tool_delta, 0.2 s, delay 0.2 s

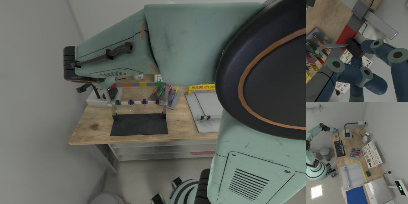R -199 301 445, -9 66 74, -8 -75 66, 24, tips 0 29 102, 14 7 148, -14 7 148. Base. Camera 626, 0 71 71, 100 0 0

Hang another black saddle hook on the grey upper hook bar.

R500489510500500500485i492499497m507499497 B500500500
